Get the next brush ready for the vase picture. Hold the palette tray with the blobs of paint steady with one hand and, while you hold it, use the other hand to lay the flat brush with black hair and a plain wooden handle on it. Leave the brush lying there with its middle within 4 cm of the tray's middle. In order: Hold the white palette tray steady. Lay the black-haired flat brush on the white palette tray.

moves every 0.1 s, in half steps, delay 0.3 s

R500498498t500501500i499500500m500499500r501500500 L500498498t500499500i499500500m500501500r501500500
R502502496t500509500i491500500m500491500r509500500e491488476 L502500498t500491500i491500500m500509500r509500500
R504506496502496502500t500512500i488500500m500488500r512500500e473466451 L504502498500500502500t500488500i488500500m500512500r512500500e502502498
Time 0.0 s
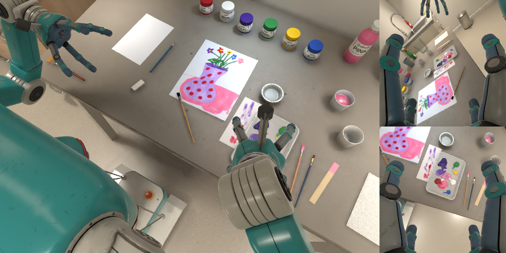C567 R530621292526581553561529426126t500427623i572500623m500572623r428500623e544614208 L437622355584524451452490413126t500573623i573500623m500427623r427500623e363672365

R502508498502492500500t500511500i489500500m500489500r511500500e469456449 L506504498502502504500t500489500i489500500m500511500r511500500
R502510500502492500500t500508499i490500499m500490499r510500499e481482467 L508506498502502504500t500492500i489500500m500511500r511500500
R506512500502492500500t500506500i489500500m500489500r511500500e490510484 L508508500502502504500t500494500i489500500m500511500r511500500
R512524496506486502500t500505500i489500500m500489500r511500500 L518516498502502508500t500495500i489500500m500511500r511500500
R518542492508476504500t500506500i488500500m500488500r512500500 L530528497504504514500t500495500i489500500m500511500r511500500
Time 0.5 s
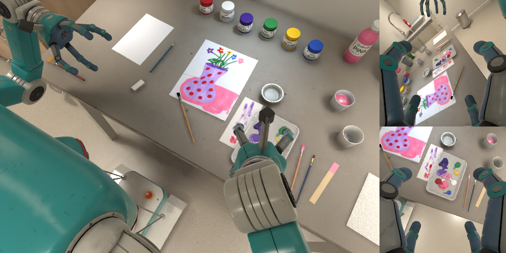C567 R531623291524581554563529428107t500440623i560500624m500560624r440500624e540609200 L438623354583526450451489413107t500560623i561500623m500439623r439500623e364672365

R522554493508470506500t500507500i489500500m500489500r511500500 L542536495505506520500t500494500i489500500m500511500r511500500
R522558495510468506500t500508500i489500500m500489500r511500500 L546542497505506522500t500492500i489500500m500511500r511500500
R520560499510468504500t500508500i488500500m500488500r512500500 L548546497505506522500t500492500i488500500m500512500r512500500
R520560499510468504500t500508500i488500500m500488500r512500500 L548546495505508522500t500491500i488500500m500512500r512500500
R518558500508472504500t500508500i488500500m500488500r512500500 L548544495505508522500t500492500i488500500m500512500r512500500
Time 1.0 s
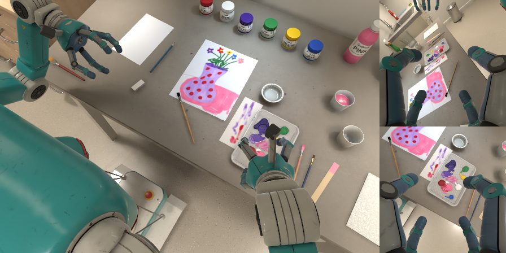C567 R535634291509578562575536444082t500449623i544500623m500544623r456500623e535622194 L446631354577538448449486415083t500552624i545500624m500455624r455500624e366670366

R516556502506480504500t500512500i489500500m500489500r511500500 L548546497505506522500t500489500i488500500m500512500r512500500
R510548504502498504500t500512500i494500500m500494500r506500500 L548546497507506522500t500488500i494500500m500506500r506500500e538484503
R506542506496520504500t500512500i495500500m500495500r505500500 L548544495507508522500t500487500i495500500m500505500r505500500
R504538506494532504500t500502500i495500499m500495499r505500499 L548544495505508522500t500497499i496500499m500504499r505500499
R504536506494534504500t500509497i484500494m500484494r516500494 L548546497505506522500t500491497i484500494m500516494r516500494
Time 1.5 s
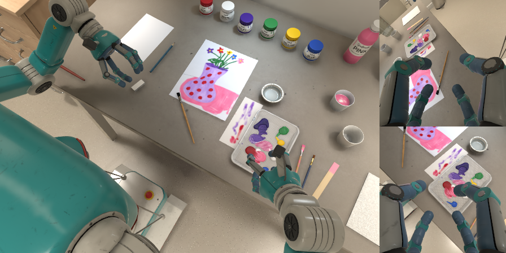C567 R539648291490573568584543466055t500461623i529500624m500529624r471500624e528638191 L458644353564554445447479418056t500540624i530500624m500470624r470500624e374665369

R504538508494534504500t500505500i499500500m500499500r501500500 L548546495505506522500t500495500i499500500m500501500r501500500
R504538510494534504500t500509497i491500496m500491496r509500496 L548544495505508522500t500490497i490500496m500510496r509500496
R502538510494532502500t500500501i507500502m500507502r493500502 L548546495507508520500t500500501i507500502m500493502r493500502
R502538510492532502500t500499501 L548546495507506520500t500501501
R502538512492534504500 L548544495505506522500
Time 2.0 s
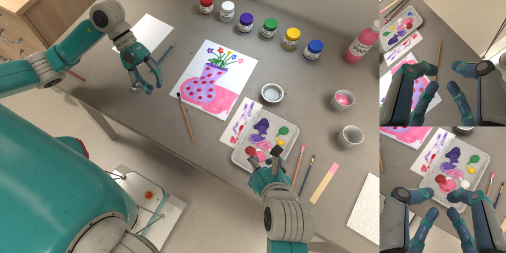C567 R541661294506576564568544441030t500475622i519500621m500519621r481500621e527641191 L472659352545570444446471421030t500525622i519500621m500481621r481500621e386659370

R502538512494534504500 L550544495505506522500
R500538512494532504500i502500501m500502501r498500501 L546542495505506520500
R500536512494532504500 L540538495506506518500
R500530512496526502500 L532530497506504514500
R500522508496518502500 L524520499504502510500
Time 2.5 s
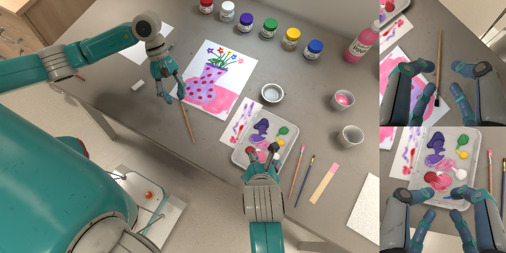C567 R542671297521580556547542422035t500475623i524500623m500524623r476500623e529646197 L484671351527579446447465422035t500525623i524500623m500476623r476500623e401648367

R500512504498512502500 L512510498502502506500
L504502498
hold
hold
hold
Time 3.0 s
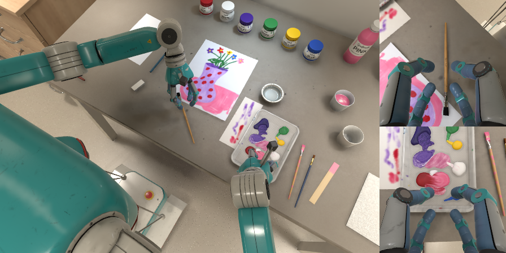C567 R543679300530583547528540413037t500475623i525500623m500525623r475500623e530652204 L491679351515584447449461424036t500525623i525500623m500475623r476500623e413638361

hold
R498496498 L498496498
R498494498
hold
hold
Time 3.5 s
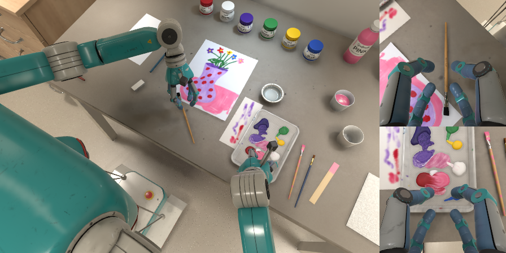C567 R543679300530583547527540413037t500475623i525500623m500525623r475500623e530653204 L491679351515584448449461423036t500525623i525500623m500475623r476500623e413638361

R502506510498500500500 L496504498494500498500t500498500i499500501m500501501r501500501
R503514522496500502500 L494514496488500496500t500497499i497500499m500503499r503500499
R503518524496500502500 L494520496484498496500t500492497i490500496m500510496r510500496
R504520518498500502500 L496520494484498496500t500499500i499500500m500501500r501500500
R502520510 L496522492490500496500t500502501r498500501
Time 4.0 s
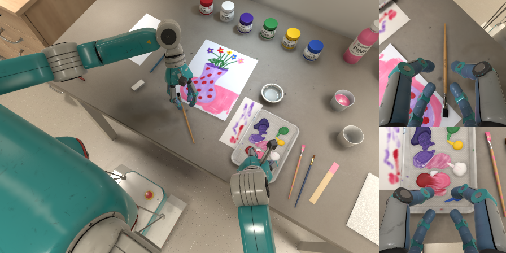C567 R543680301530583546528539412037t500475623i525500623m500525623r475500623e530653206 L491680350516582445448459425035t500524623i524500623m500476623r476500623e413639361

R500522504 L498524492
R500522500 L500524494
R500520498498500500500 L500522494
R498514498 L500514496
hold
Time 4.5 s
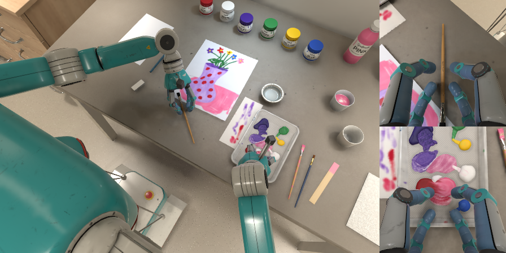C567 R544685305529585545527538412037t500475623i525500623m500525623r475500623e531656210 L490686349519576438447454428031t500523623i522500623m500478623r478500623e411643360

Rm500503501r496500501
Rr495500502 L500496498
R500508496m500505502r493500502
Rm500506502r493500502
Rr492500502 L500498500
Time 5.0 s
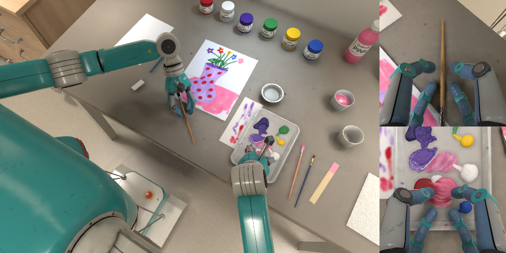C567 R544687305529585545527537411033t500475623i525500623m500521622r479500622e530657211 L490689348519576438447454428032t500523623i523500623m500477623r477500623e412644359

Rm500507502r491500502 L500502500
Rm500508503 L502504500
Rr490500503
Rm500509503r489500503 L500500498
Rm500510503 Lm500499500r499500501
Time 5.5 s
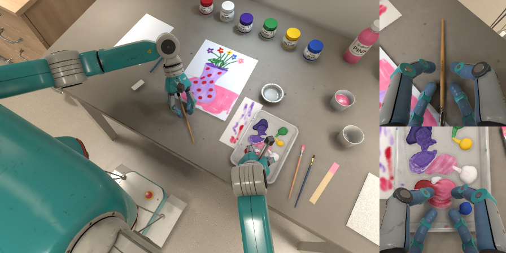C567 R544687305529585545527538411033t500475623i525500623m500521622r479500622e530657210 L490690348518576438447454428032t500523623i523500623m500477623r477500623e411644359

Rm500511503r488500503
R498506496 L500500500t500496500i496500500m500503500r502500501
R498498496m500512503r487500504 L500502502t500495500i495500500m500504500r504500500
R498492496r487500504 L498502504t500495500
R500492498m500510502r488500503 L498502502t500495500i495500500m500504500r504500500
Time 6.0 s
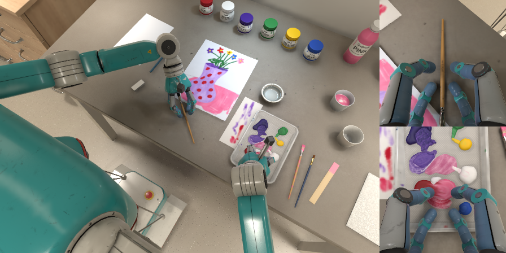C567 R544687305529585545527538411034t500475623i525500623m500522622r478500622e530657210 L490690348519576438447455428032t500523623i523500623m500478623r478500623e412644359

Rr491500502 L498502502t500495500i495500500m500504501r504500501
Rm500504501 L500502502t500495500i495500500
Rm500501501r495500501 L500502502t500495500i495500500m500504501r504500501
Rm500500501r497500501 L498502502t500495500i495500500m500504500r504500500
Rm500499500r498500500 Lt500495500i495500500m500505500r505500500
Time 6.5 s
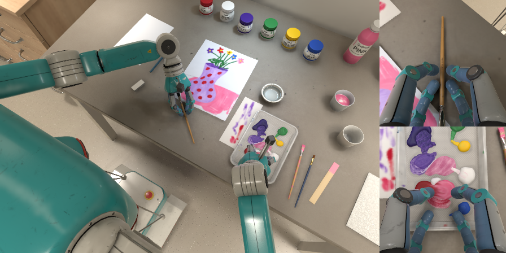C567 R544686305529585545527537411043t500475623i525500623m500531624r470500625e531656210 L490691349519576438447454428017t500515623i516500623m500484623r485500623e411644359

Rm500498499r499500500 Lt500495500i494500500m500505500r505500500
Rm500497499r500500499 L500498500t500495500i494500500m500505500r505500500
Rm500496499r501500500 L500488498500498500500t500495500i494500500m500506500r506500500
Rm500496499r501500500 L500478498500494500500t500495499i494500499m500507499r507500499e492510502
Rr502500500 L498470498500486500500t500498498i496500498m500503498r503500498e480524507
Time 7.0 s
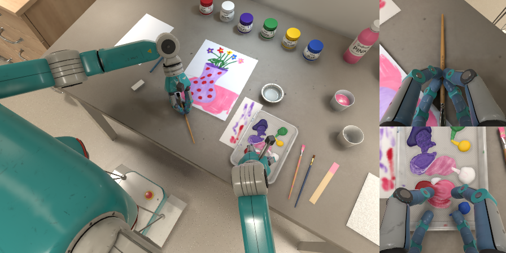C567 R544686305529585544527537411041t500475623i525500623m500529624r471500624e531656210 L489691350519576438447454428005t500508623i509500624m500489624r490500624e412643359

L498464498500478500500t500495496i492500495m500507495r508500495e470530511
Rr502500500 L498462500500472500500t500495497
Rr502500500 L498460500498470500500m500507496
L496466498498474500500
L498474498500480500500
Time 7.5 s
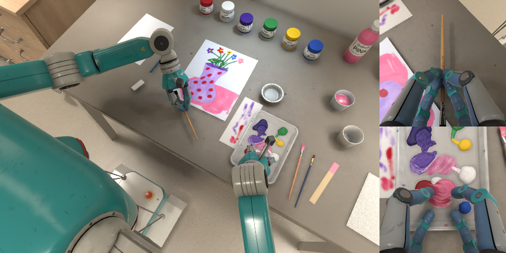C567 R544686305528585544527537411037t500475623i525500623m500525623r473500624e531656210 L490684350526576441457455422002t500507623i507500624m500491624r491500624e407648361

L498486498500488500500i494500497
Lt500496498
hold
Lt500496497
hold
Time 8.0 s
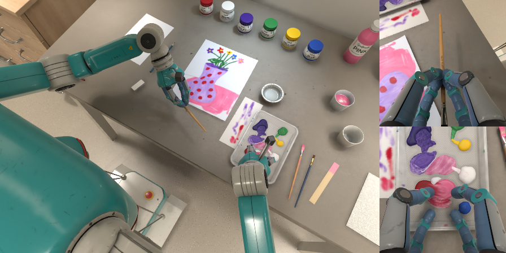C567 R544686305529585544527537411037t500475623i525500623m500525623r475500624e531656210 L489678350537576447473454415002t500506624i507500624m500490624r491500624e401653363

R498500500 L500498498
Re498492498 Lt500497498i495500497e500492496
Re494486496 Le500486492
R500498498e490484494 L500500500e498480492
Re486482494 Le498476492
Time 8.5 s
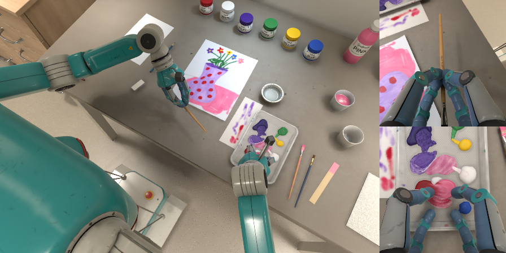C567 R543687305528585544527537411037t500475623i525500623m500525623r475500624e531656210 L490678350537576447472454416003t500507623i507500624m500490624r491500624e401653363

R500500498e484480496 Le496472490
Re484478496 Le498470488
Re484476496 Le498468488
Re484474496 Le500466488
R498498498e484476498 Lt500497498e500466488
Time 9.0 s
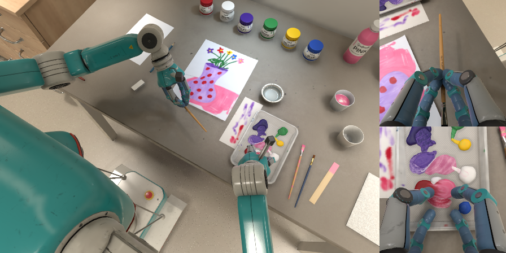C567 R544686305529585544527537411037t500475623i525500623m500525623r475500624e528651209 L490678350537576446472454416003t500507623i507500624m500490624r491500624e401647361

Re486478498 Le502468490
Re488480498 L500496500i496500497e502472492
Re492484498 Le502478492
Re494488500 Le502484494
R500496498
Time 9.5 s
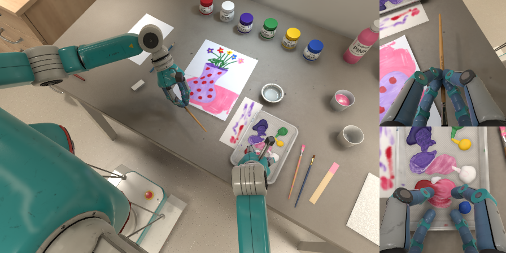C567 R543686305528585545527538411037t500475623i525500623m500525623r475500624e524644209 L490679350537576446472454416003t500507623i507500623m500490624r491500624e401638358

Rr500500499
hold
Lt500498498
hold
hold
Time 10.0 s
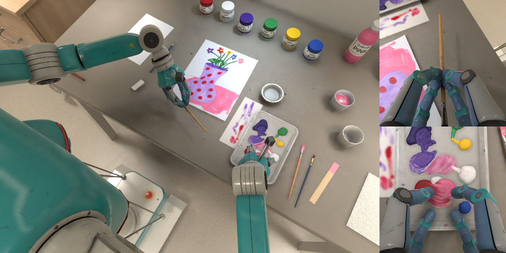C567 R544686305528585544527538411037t500475623i525500623m500525623r475500623e523642209 L490679350537576446472454416003t500507623i507500623m500490624r491500624e401634356

R487498482r500500501
R473498461
R467496451
R467496451
R465498451
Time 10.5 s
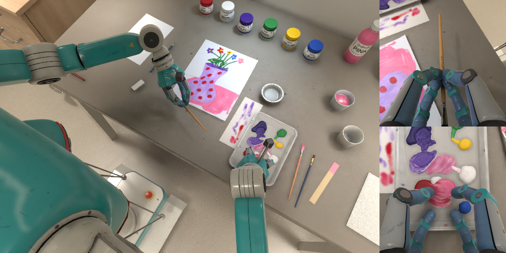C567 R543686303528585544527537411037t500475623i525500623m500525623r476500623e522641207 L490679350537576446472454416003t500507622i507500623m500490624r491500624e401634356

R465498451
R469498453
R473498459
R485498476
hold
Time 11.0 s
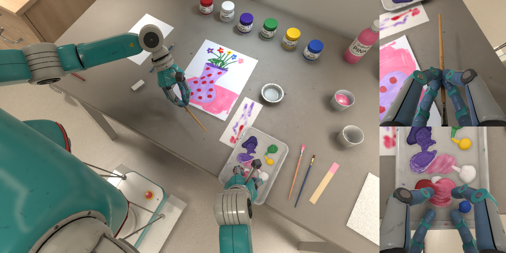C567 R534686290529585544527537411037t500475623i525500623m500525623r476500624e515638194 L490678350537576446472454416003t500507622i507500623m500490624r491500624e401634356

R500498500
Li497500498
hold
L500496498e498488512
Le493478524
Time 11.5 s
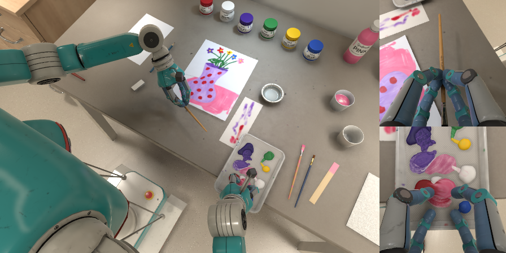C567 R530686285529585544526537411037t500475623i525500623m500525623r476500624e512635189 L490678350537576446472454416003t500507622i507500623m500490624r491500624e401634356

Le493476528
Le495478528
Le497474526
Le497472524
R498496498502498500500 L500496498e499474520
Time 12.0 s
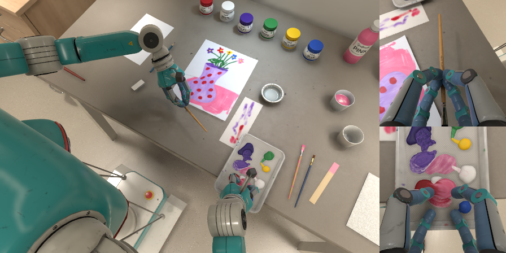C567 R530686285529585544526537411037t500475623i525500623m500525623r476500624e512635189 L490678350537576447472454416003t500507622i507500623m500490624r491500624e400631360

R494486494506498496500 L502492494500494500500e496482518
R490476488512498492500e467494471 L504488488500488500500e490492516
R483480482518498490500e413520460 L505486480500484500500
R477488477524498487500e347548462 L509482474500480500500
R477494471526498485500e321542469 L511480472500476500500
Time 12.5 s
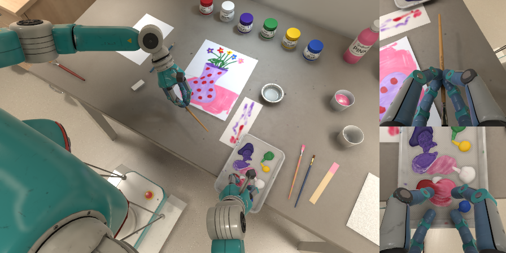C567 R530684284530583547528540413037t500475623i525500623m500525623r476500624e511634187 L490678349538576448475454415003t500507622i507500622m500490624r491500624e400624367

R479496467526500483500e345512476 L511478470500474500500
R483506474526500483500e384492481 L513480468500472500500
R488516482528500483500e414490492 L513480468500472500500
R492526490528500483500e438498500 L513478468500472500500
R496530496528500483500e462504507 L513478468500472500500
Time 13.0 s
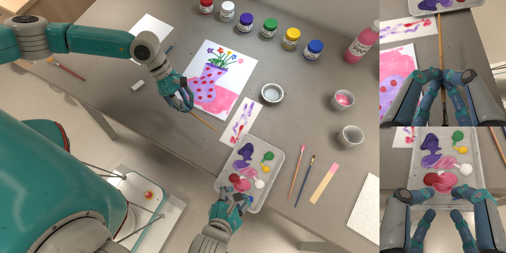C567 R525682277540565564535554423037t500475623i525500623m500525623r476500624e476641178 L493673342548576457494455411003t500507622i507500622m500490624r491500624e396624370

R500530502526500483500 L513480468498472502500
R502528504526500483500 L515478468498472500500
R506522510526500483500 L513480468500472500500
R510514516526500485500e528520515 L513480468500472500500
R512508516520500487500e532516513 L513478466500472502500r507500496
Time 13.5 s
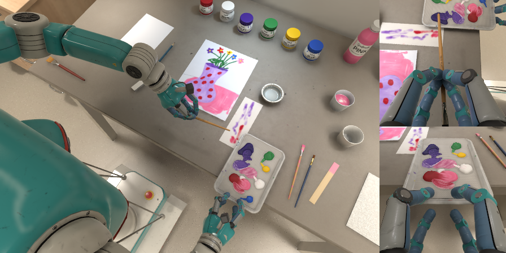C567 R525689276549540578545565439037t500475623i525500623m500525623r476500624e461640178 L497668334558577471518454413003t500507622i507500622m500490624r491500624e397622370

R510504510514500490500t500504500i496500500m500497500r504500500e526512511 L515478468500472502500
R504500506508500494500t500505500i495500500m500495500r506500500e514508506 L513480470500474500500
Rt500505500i495500500 L511482472500476500500
Rt500505500i494500500m500495500r506500500 L509484478500482500500
Rt500505500i494500500m500495500r506500500 L506488486500486500500
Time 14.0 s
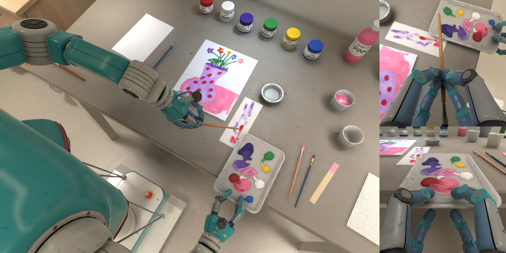C567 R527692279552519583553569451036t500476623i524500623m500525623r476500624e467644182 L501663327562577486538455419003t500507622i507500622m500490624r491500624e402623365

Rt500505500i494500500m500495500r506500500 L502494492
R500498500t500505500i494500500m500495500r506500500
Rt500505500i494500500m500495500r507500500 L500498500
Rt500500499i494500500m500495500r507500500
Ri493500499m500494499r507500499
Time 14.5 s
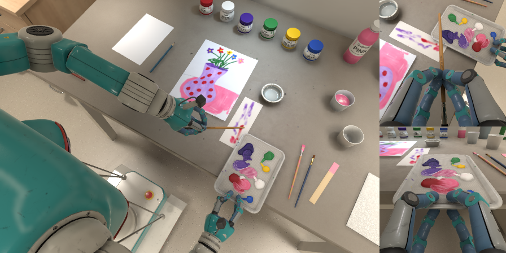C567 R527692280552517583554569452021t500484623i516500624m500518623r484500624e468645182 L503660322564577496550455426003t500507622i507500622m500490624r491500624e407623360

Rt500498500i499500499m500494500r507500499
Rm500495500r502500499
Rm500495500
Rm500494500
Rt500503498i494500497m500496497r506500497
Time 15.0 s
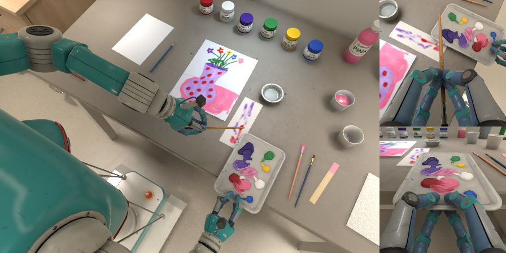C567 R527692280552517583554569452012t500485623i512500625m500510623r492500624e468645182 L503660322564577496550455426003t500507622i507500622m500490624r491500624e407623360

R500496500502500500500t500509496i486500493m500488492r514500492
R500480500504500498500t500514492i479500487m500481486r522500486
R500460500506500496500t500511494i480500488m500482488r520500487e504488488 Lt500498498
R496448502510500494500t500508496i482500490e510482484
R492448508510496494500t500507497i482500490e516482484 Lt500498499
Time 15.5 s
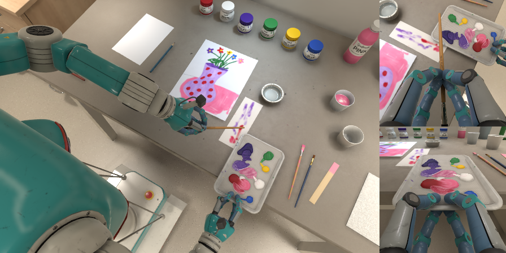C567 R527692280552517584554570452006t500488622i512500623m500507623r493500623e468645182 L503660322564577496550455426003t500507622i507500622m500490624r491500624e407623360

R484460518508486496500e540482483 Lt500498499
R475476525504476498500e570478486
R467488531500470498500e582478492
R463492535500466500500e582484502
R461494539500466500500e582488510
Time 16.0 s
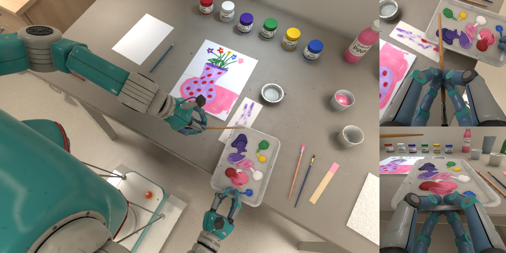C567 R524680283547509588559571462005t500489622i511500623m500507623r494500623e473640178 L503660322564577496550455426004t500508622i507500622m500490624r491500624e407623360

R461494539500466500500e582488518
R465494537500468500500i482501489r520501487
R469494533500472500500i482501489r520501487
R475494527500478500500i482501489r520501487e563488526
R481494519500482500500i482502489r520502487
